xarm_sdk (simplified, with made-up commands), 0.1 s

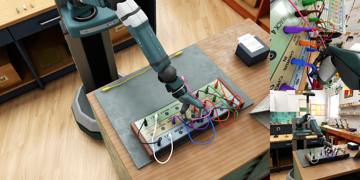R 786 230 97, 62 -33 -72, 47 88 1, 0, tips 16 36 106, 19 52 108, 7 44 65. Base. Camera 1245 -135 1147, -56 16 -81, 38 92 -7
arm.set_servo_cartesian([786.5, 229.9, 96.7, 179.5, 44.4, 151.4])
arm.set_gripper_position(0)
arm.move_thumb(15.7, 36.1, 106.5)
arm.move_index(18.9, 52.5, 108.5)
arm.move_middle(6.6, 44.2, 64.7)
base.move(0.0, 0.0, 0.0)

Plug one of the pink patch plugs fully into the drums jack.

arm.set_servo_cartesian([786.4, 230.0, 91.5, 179.9, 44.4, 151.5])
arm.move_thumb(20.7, 59.1, 91.4)
arm.move_index(23.9, 31.5, 91.5)
arm.move_middle(6.6, 45.2, 63.7)
